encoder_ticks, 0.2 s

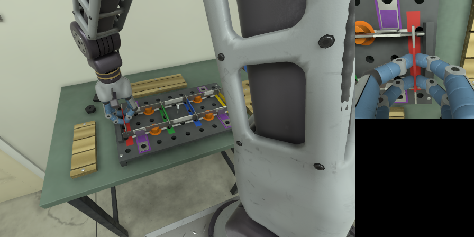R joints -25 19 117 0 43 -64, 719 199 61, 1 1 -100, 2 100 1, 0, tips 18 -6 145, 18 6 145, -18 6 145, -18 -6 145. Torso joints 373. Camera 300 163 461, 64 -23 -73, -34 -94 0
1763,2268,3381,2050,2538,1319,0,18,-6,145,18,6,145,-18,6,145,-18,-6,145,373

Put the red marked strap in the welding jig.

1763,2274,3384,2050,2529,1319,0,18,23,125,18,-34,113,-18,-33,115,-18,33,115,373
